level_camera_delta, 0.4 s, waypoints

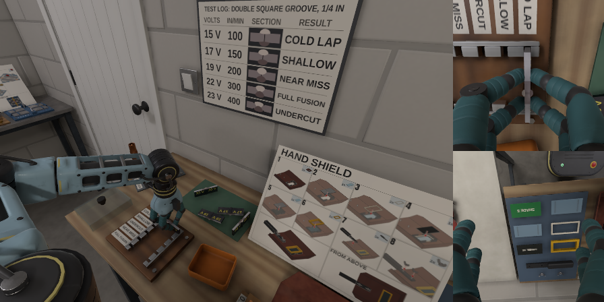R 440 294 -166, 0 100 0, -77 0 64, 112, tips 19 -66 131, 19 66 131, -19 66 131, -19 -66 131. L -177 541 437, -9 100 5, 59 1 81, 1, tips 19 7 131, 19 -10 131, -19 -10 131, -19 8 131. Base. Head 40 33. Camera 1409, 0 55 84, 100 0 0

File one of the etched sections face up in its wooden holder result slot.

R500500500 L498509501494500491499t500490495i500516492m500516492r500485492 B500500500
